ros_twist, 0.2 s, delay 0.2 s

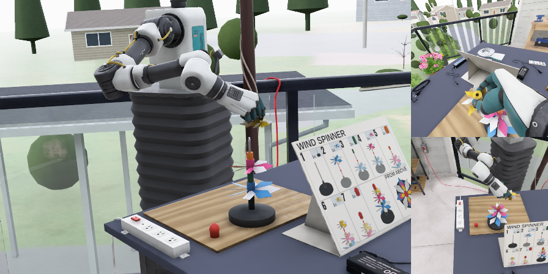R 480 -379 298, 2 67 -74, 100 -3 0, 9, tips 15 30 124, 16 62 125, 7 45 63, -10 42 56, -22 42 51. Base. Camera 1102 -1669 595, -51 83 -24, 86 51 -6

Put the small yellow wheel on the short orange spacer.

twist: {linear: {x: 0.010, y: -0.081, z: -0.039}, angular: {x: 0.00, y: 0.00, z: 0.00}}
gripper: {position: 0.000}
thumb: {thumb_x: 0.000, thumb_y: 0.000, thumb_z: 0.000}
index: {index_x: 0.000, index_y: 0.000, index_z: 0.000}
middle: {middle_x: 0.000, middle_y: 0.000, middle_z: 0.000}
ring: {ring_x: 0.000, ring_y: 0.000, ring_z: 0.000}
little: {little_x: 0.000, little_y: 0.000, little_z: 0.000}
cmd_vel: {linear: {x: 0.000, y: 0.000}, angular: {z: 0.00}}
